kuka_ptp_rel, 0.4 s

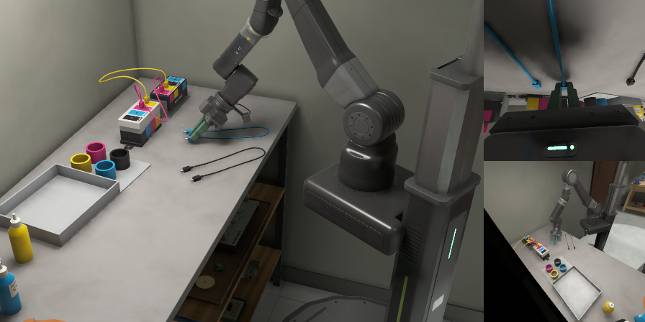R joints -8 52 90 75 33 65, 580 170 865, 34 57 -74, -86 52 0, 11. Torso joints 496. Base. Camera -735 1158 1810, 63 -57 -53, -67 -75 1

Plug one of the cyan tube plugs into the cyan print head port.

PTP_REL {A1 0.03, A2 -3.10, A3 -4.59, A4 -16.41, A5 9.29, A6 8.27}
GRIP(0.0)
